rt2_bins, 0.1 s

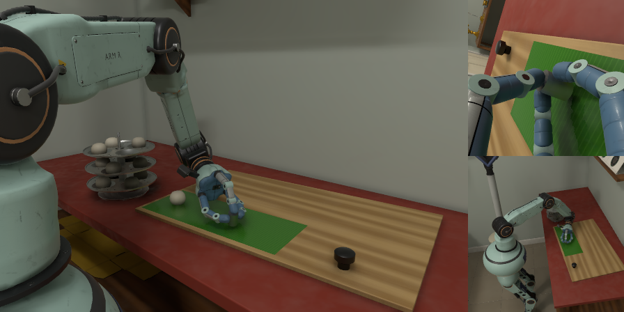R 435 79 47, -32 -88 -36, 11 35 -93, 14, tips 0 -10 144, 16 7 146, -16 5 146. Base. Camera -78 -383 362, 72 64 -26, 66 -75 -1

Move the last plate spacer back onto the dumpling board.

0 128 128 128 128 128 128 255 128 128 128 132 129 130 123 130 130 128 128 128
